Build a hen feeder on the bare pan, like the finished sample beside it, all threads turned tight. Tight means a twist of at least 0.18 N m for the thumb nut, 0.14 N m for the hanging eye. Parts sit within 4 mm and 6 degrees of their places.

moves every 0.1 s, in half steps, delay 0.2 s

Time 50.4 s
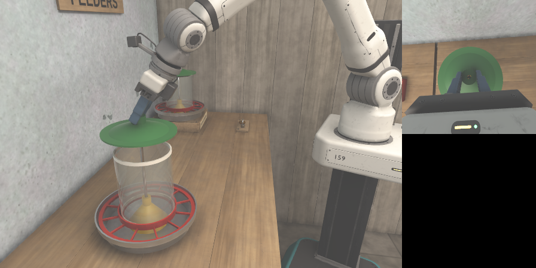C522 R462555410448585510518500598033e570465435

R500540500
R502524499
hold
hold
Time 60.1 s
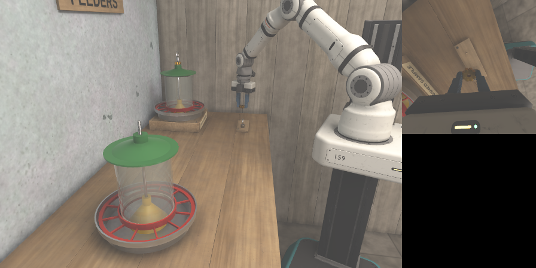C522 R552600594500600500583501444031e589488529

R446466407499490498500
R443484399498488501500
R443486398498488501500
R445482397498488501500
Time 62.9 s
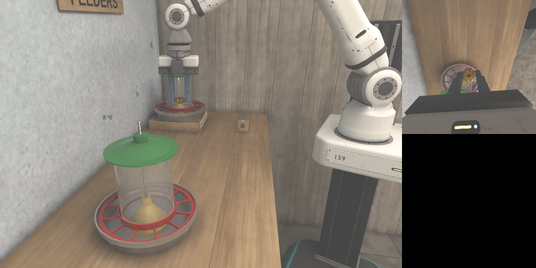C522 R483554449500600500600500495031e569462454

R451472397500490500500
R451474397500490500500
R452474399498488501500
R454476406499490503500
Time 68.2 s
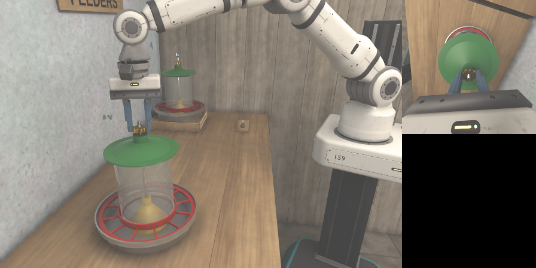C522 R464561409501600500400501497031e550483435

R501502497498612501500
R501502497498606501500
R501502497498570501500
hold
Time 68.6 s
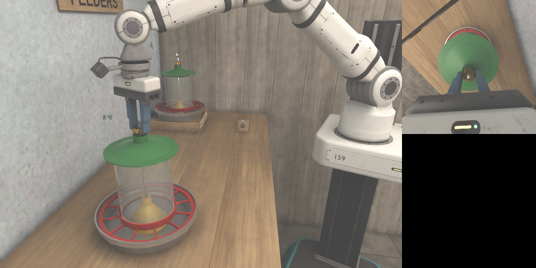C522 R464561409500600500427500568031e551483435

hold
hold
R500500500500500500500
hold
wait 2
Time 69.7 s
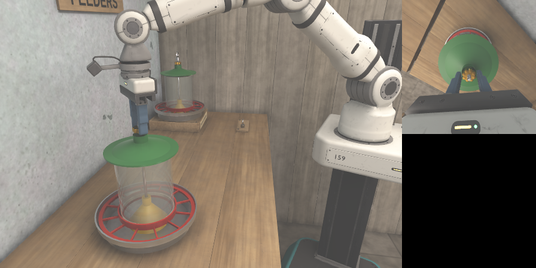C522 R464561409500600500448500585041e551483435

R500498500502404499500
R500498500502390499500
R500500500502386499500
R501500502502384499500
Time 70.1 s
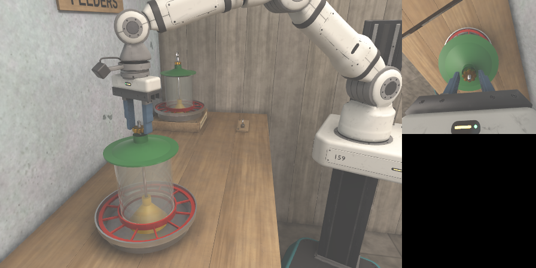C522 R464561408500600500407500537044e551483435

R501500502502384499500
R500498500502384499500
R500498500502384499500
R500500500502384499500
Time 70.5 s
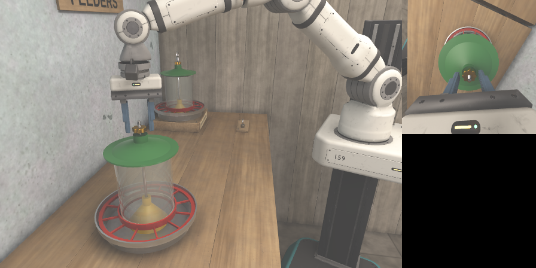C522 R464561409500600500405500468044e551483435

R500500500502386499500
R500500500502386499500
R500500500502386499500
R500500500502384499500
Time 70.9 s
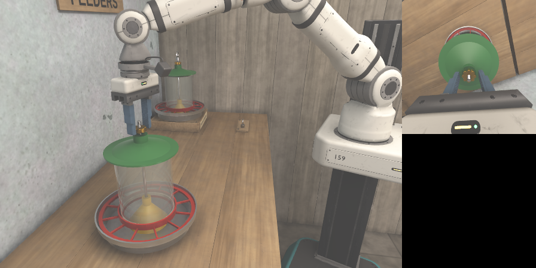C522 R464561408500600500457500410044e551483435

R500500500502384499500
R500500500502384499500
R501500502502386499500
R500500500503386501500
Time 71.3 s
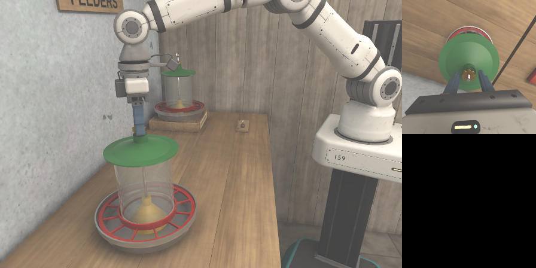C522 R464561408500600500536500407044e550483435

R500498500503384501500
R502498499502384499500
R500498500502384499500
R501500502502386499500
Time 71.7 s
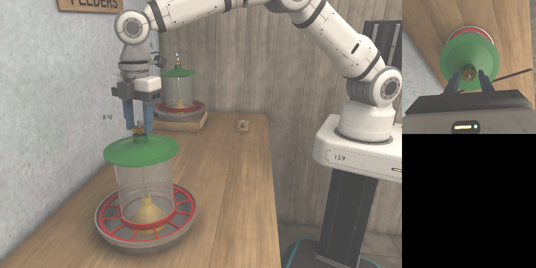C522 R464561408500600500592500461044e551483435

R500500500502386499500
R500500500502386499500
R500500500503384501500
R500500500503384501500
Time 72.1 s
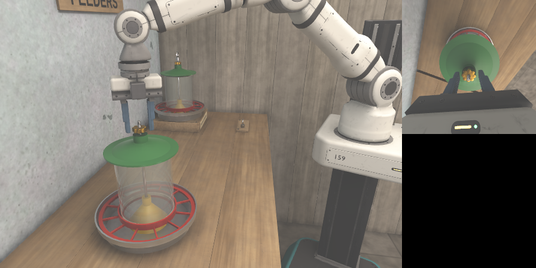C522 R464561408500600500592500539044e551483435

R500498500502390499477
R500500500502422499500
R501500502500458500500
R501500502500484500500
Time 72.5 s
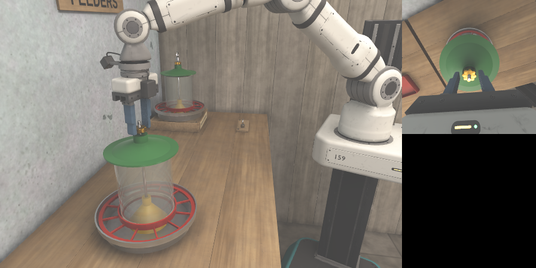C522 R464561408500600500538500592044e551483435

R500498500
hold
hold
hold
hold
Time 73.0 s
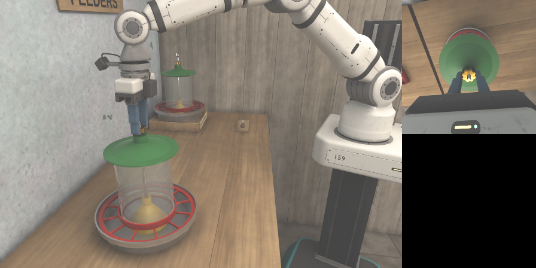C522 R464561409500600500527500596031e551483435

R500498500500544500500
R500498500498588501500
R500498500498610501500
R500498500498612501500
R500498500496612501500
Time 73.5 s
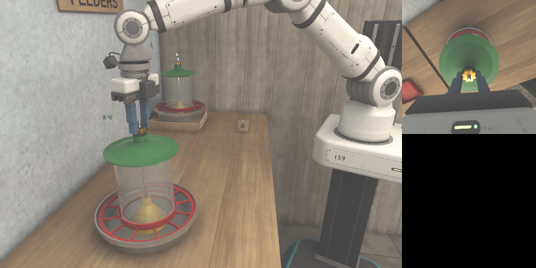C522 R464561409500600500561500579031e551483435

R500498500496612501500
R500498500497612503500
R500498500499612503500
R500498500498612501500
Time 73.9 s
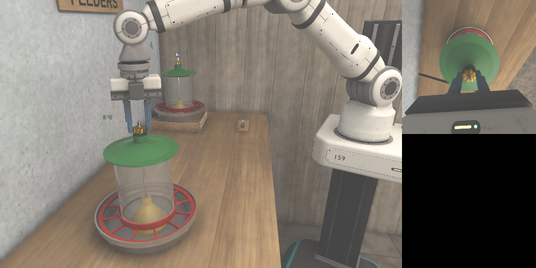C522 R464561408501600500599499513031e550483435

R500498500498614501500
R499498498497614503500
R499498498497612503500
R499498498496612501500
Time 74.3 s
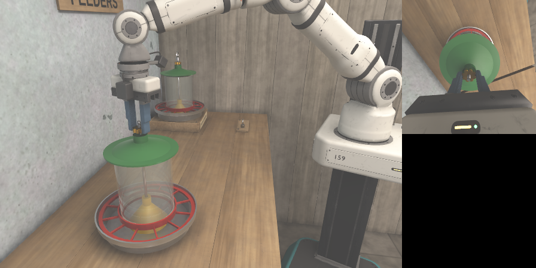C522 R463562409501600500579500439031e550484435

R499498498498612501500
R499498498496612501500
R499498498496612501500
R499500498496612501500
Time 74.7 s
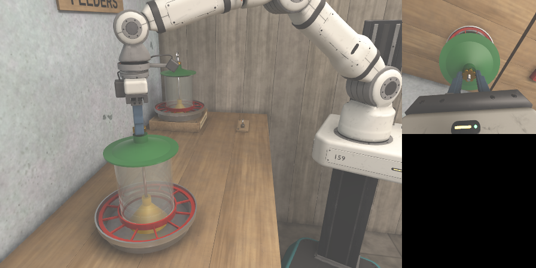C522 R463562409500600501503501400031e550483435

R499500498496612501500
R499500498494614502500
R499500498494614502500
R499500498496612501500
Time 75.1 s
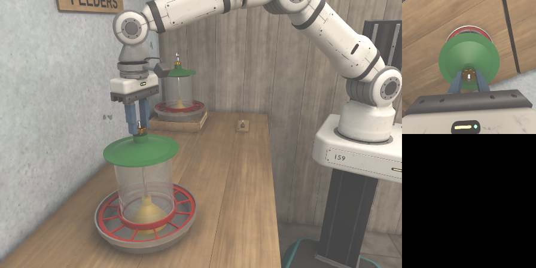C522 R463562409501600501439501421031e550484435

R499500498497612503500
R499500498497612503500
R499500498497612503500
R499500498497612503500
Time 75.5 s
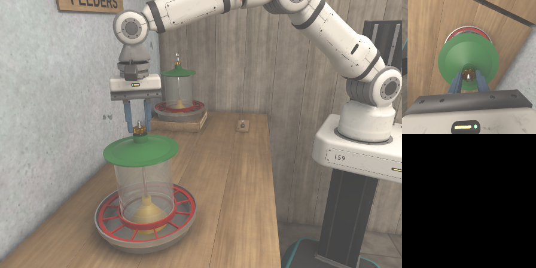C522 R463562409501600501401501487031e550484435

R499500498497614503500
R499500498497614503500
R499500498499606503500
R499500498498568501500
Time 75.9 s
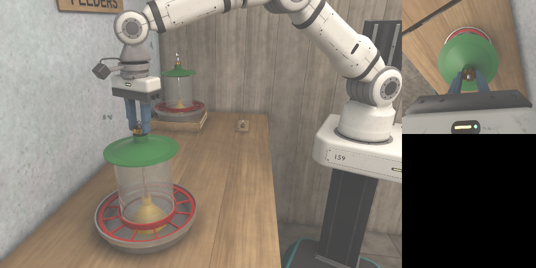C522 R464562409500600500427500569031e550483435

R499500498498528501500
hold
hold
R499500498498496501513
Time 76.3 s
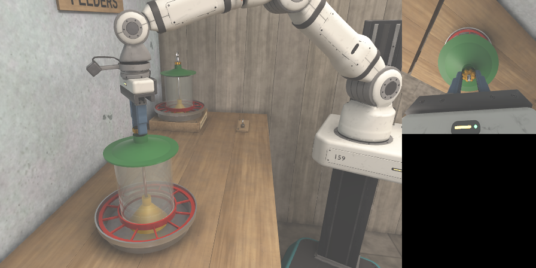C522 R464562409500600500452500588031e550483435

R499500498500490500500
R499500498500476500500
R500500500500458500500
R501500502500428500500
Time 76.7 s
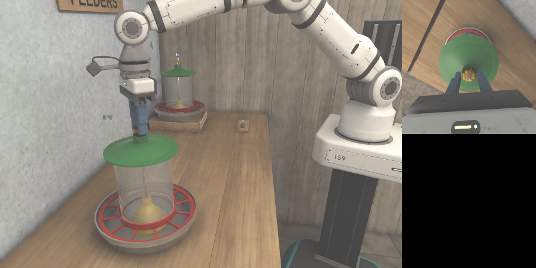C522 R464562408500600500448500585043e550483435

R500498500500402500500
R500500500502388499500
R500500500503384501500
R500500500503384501500
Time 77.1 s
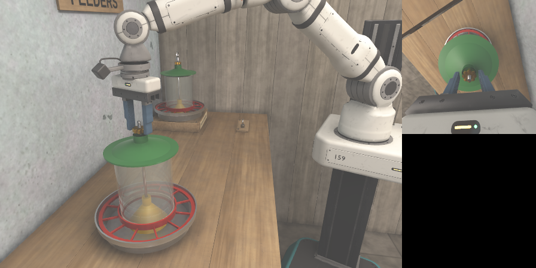C522 R464562408500600500411500546044e550483435

R500498500502384499500
R500498500502384499500
R500500500502384499500
R500500500502386499500
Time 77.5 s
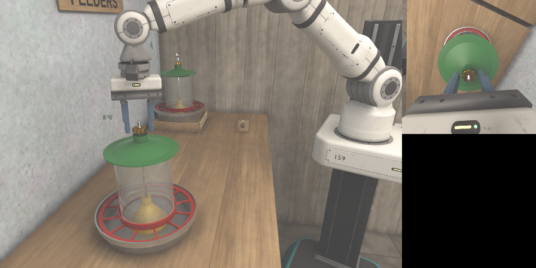C522 R464562408500600500405500468044e551483435

R500500500502386499500
R500500500502384499500
R501498502502384499500
R501498502503384501500
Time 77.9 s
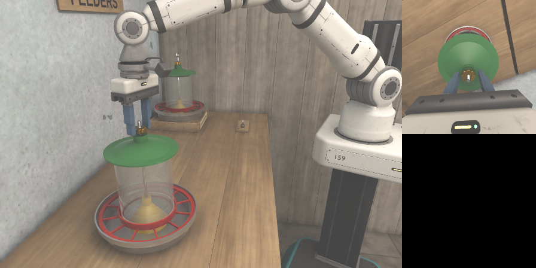C522 R463562408500600500458500409044e550483435

R500500500503384501500
R500500500504384499500
R500500500504384499500
R500500500502386499500
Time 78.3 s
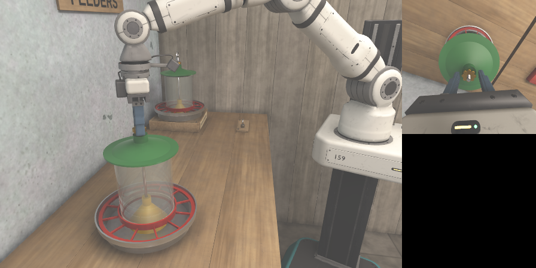C522 R464562408500600500537500407044e551483435

R500500500502386499500
R500498500502384499500
R500500500502384499500
R501500502503384501500
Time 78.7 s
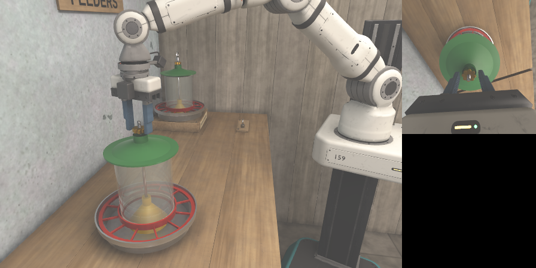C522 R463562408500600500592500462044e550483435

R501500502503384501500
R500500500502384499500
R500500500502386499500
R500500500502386499500
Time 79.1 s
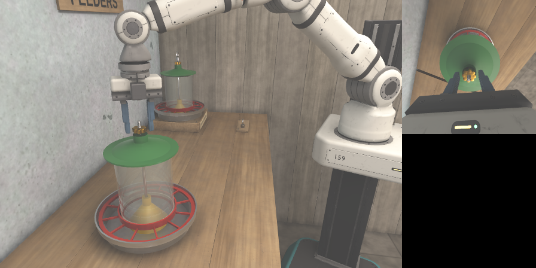C522 R463562409500600500591500541044e551483435

R502498499503390501477
R500498500502420499500
R500500500500456500500
R498500501500484500500
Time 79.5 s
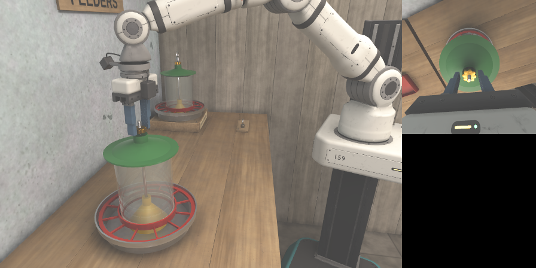C522 R464562408500600500537500593038e550483435

hold
hold
hold
hold
R499500498498544501500
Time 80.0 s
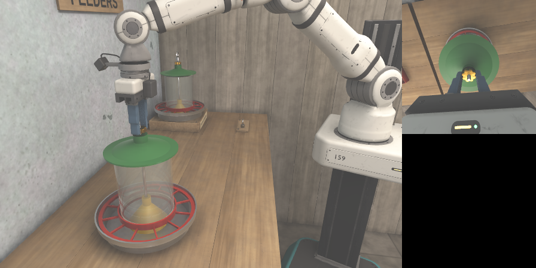C522 R464562409500600500526500597031e550483435

R499500498498588501500
R499500498498612501500
R499500498496614501500
R499500498496614501500
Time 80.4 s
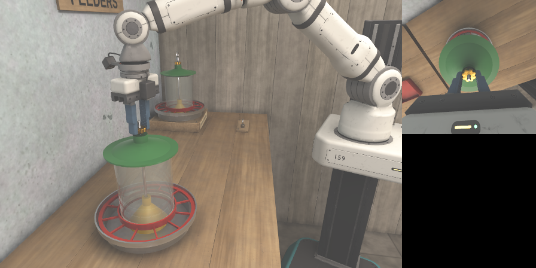C522 R464562409500600501559499580031e550483435

R499500498497614503500
R499500498497612503500
R499500498497612503500
R499500498497612503500
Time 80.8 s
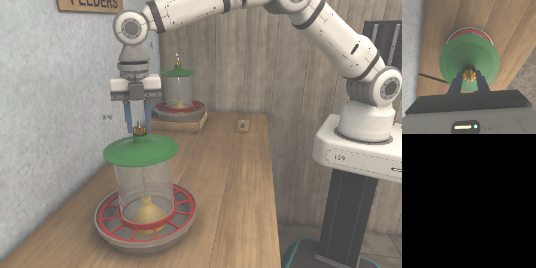C522 R463562408501600501599499514031e550484435

R499500498498614501500
R499500498498614501500
R499500498498612501500
R499500498497612503500
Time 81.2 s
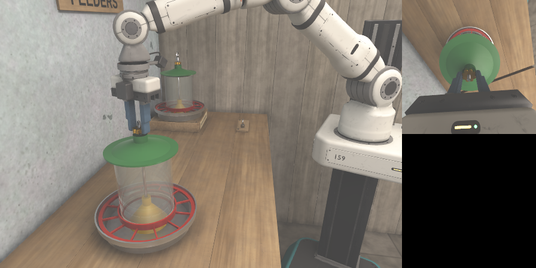C522 R463562408501600500580500439031e550484435

R499500498497612503500
R499500498496612501500
R499500498496612501500
R499500498496614501500
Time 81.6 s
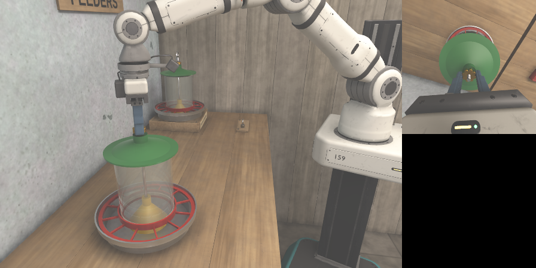C522 R463562409500600501514501401031e550483435

R499500498496614501500
R499500498494612502500
R499500498494612502500
R499500498495614504500
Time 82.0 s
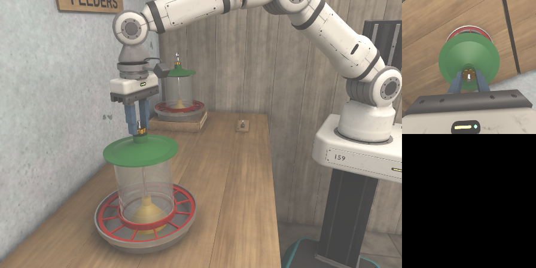C522 R463562409501600501439502421031e550484434

R499500498497614503500
R499500498497612503500
R499500498497612503500
R499500498497612503500
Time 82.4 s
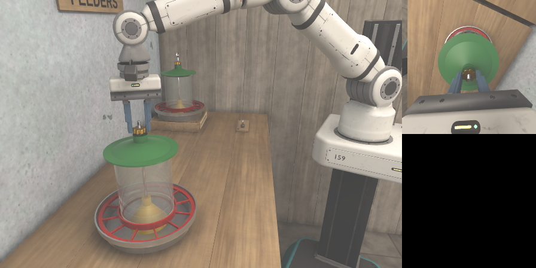C522 R463562409501600501401501487031e550484435

R499500498497612503500
R499500498497612503500
R499500498497606503500
R499500498498570501500
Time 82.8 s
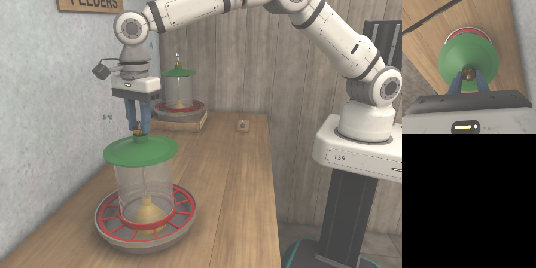C522 R464562409500600500427500568031e550483435

hold
R497500499500506500500
hold
hold
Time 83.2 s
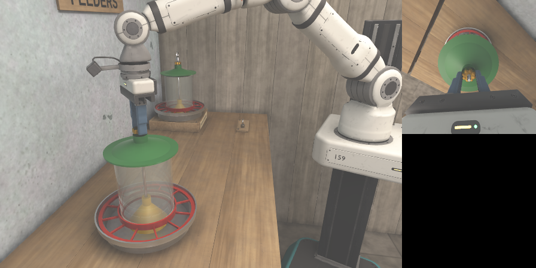C522 R464562409500600500451500587031e550483435

hold
R500500500500500500500
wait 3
R499500498500494500513
R497500499500488500500
R497500499500476500500
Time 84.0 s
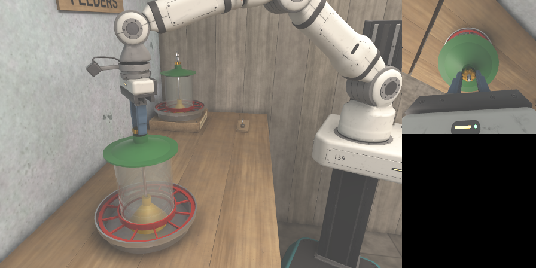C522 R464562409500600500452500588031e550483435

R500500500500458500500
R503500501500428500500
R500500500502402499500
R500500500503388501500
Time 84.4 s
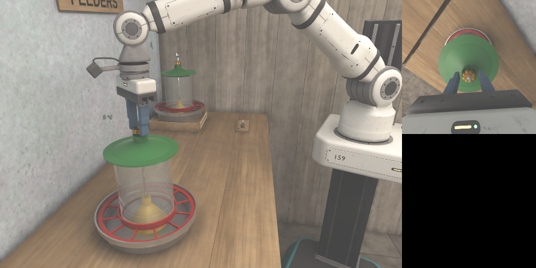C522 R463562408500600500434500575044e550483435

R500500500502386499500
R500498500502386499500
R500498500502384499500
R500500500502384499500
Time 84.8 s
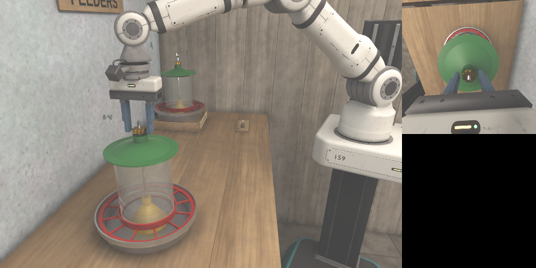C522 R463562408500600500400500508044e550483435

R502500499502384499500
R500500500502384499500
R500500500502384499500
R500500500503384501500
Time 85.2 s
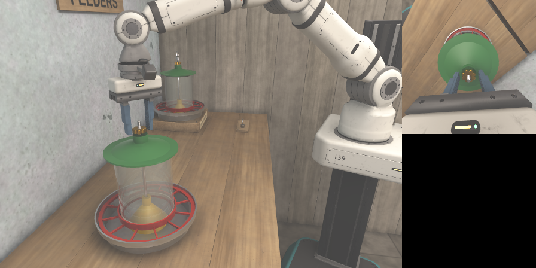C522 R463562408500600500426500433044e550483435

R501500502503384501500
R500498500502386499500
R500498500502386499500
R500500500502384499500
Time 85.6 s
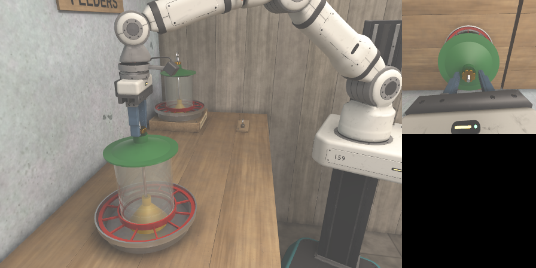C522 R463562408500600500507500400044e550483435

R501500502504384499500
R500500500504384500500
R500500500502384499500
R502500499502384499500
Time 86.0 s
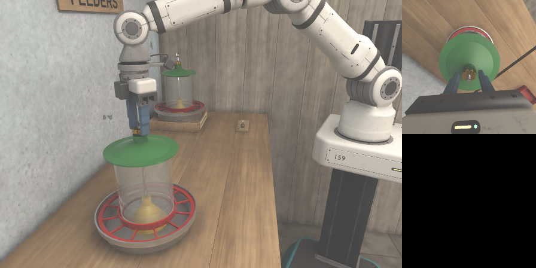C522 R463562408500600500570500429044e550483435

R501498502502386499500
R500500500502384499500
R500498500502384499500
R500500500502384499500
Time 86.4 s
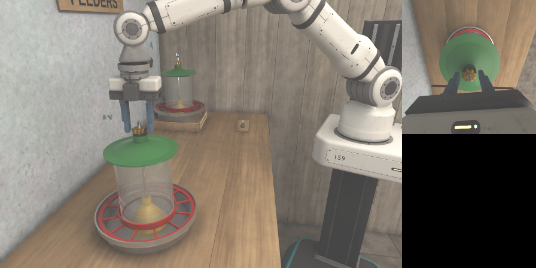C522 R463562408500600500600500501044e550483435

R500500500503386501500
R500500500503384501500
R501500502502390499477
R501498502502422499500
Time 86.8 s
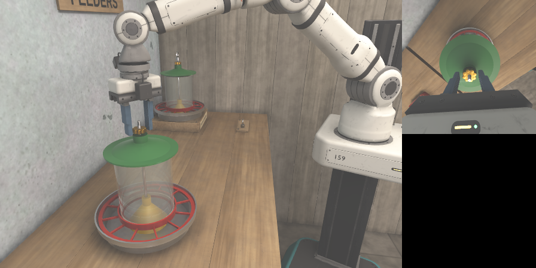C522 R463562408500600500568500573044e550483435

R500500500500458500500
R500498500500484500500
R500500500
hold
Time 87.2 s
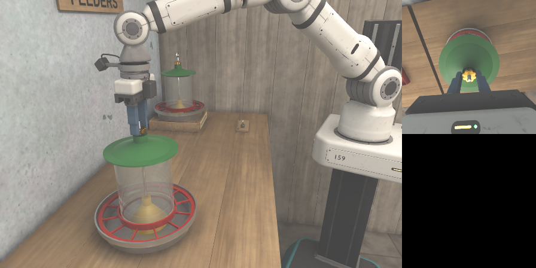C522 R463562409500600500527500596032e550483435

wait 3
R499500498498544501500
R499500498498588501500
R499500498498610501500
R499500498496612501500
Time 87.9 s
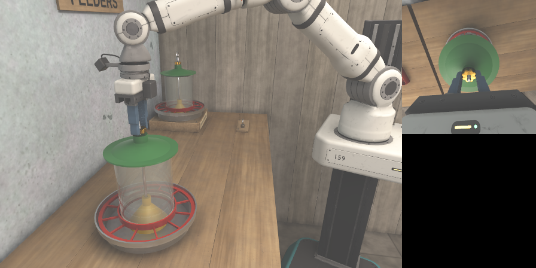C522 R463562409500600500535500594031e550483435

R499500498496614501500
R499500498497614503500
R499500498497612503500
R499500498497612503500
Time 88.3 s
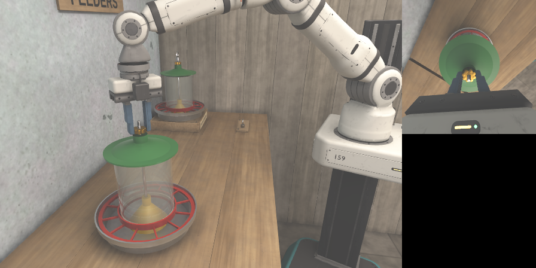C522 R463562409501600501594499533031e550484435

R499500498497612503500
R499500498496614501500
R499500498496614501500
R499500498498612501500
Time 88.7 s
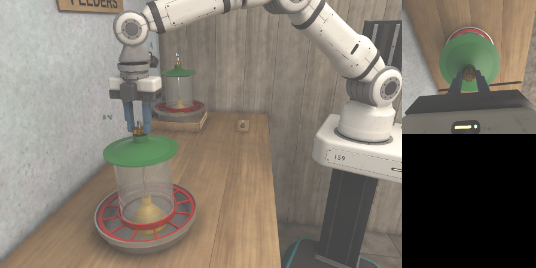C522 R463562409501600500594500466031e550484435

R499500498498612501500
R499500498496612501500
R499500498496614501500
R499500498496614501500
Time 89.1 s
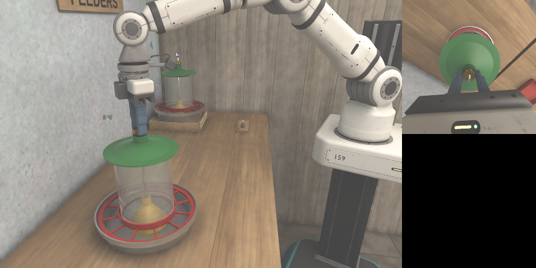C522 R463562409501600501533500406031e550484435

R499500498496612501500
R499500496496612501500
R499500496496612501500
R499500496494614502500
